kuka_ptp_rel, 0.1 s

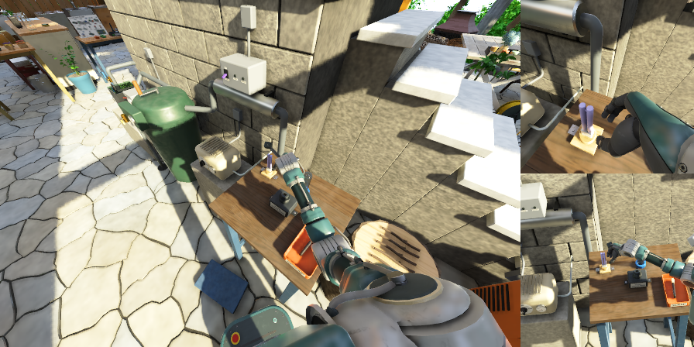R joints 22 17 -4 84 -3 -64 71, 660 -294 74, 40 26 -88, 54 -84 0, 32, tips 15 23 124, 24 70 125, 7 70 125, -10 40 66, -22 39 59. Torso joints 769. Base. Camera 128 -29 688, 63 -21 -75, -32 -95 0

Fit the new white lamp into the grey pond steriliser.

PTP_REL {A1 1.02, A2 -1.46, A3 -0.57, A4 -2.41, A5 -2.29, A6 0.87, A7 1.67}
GRIP(32.6)
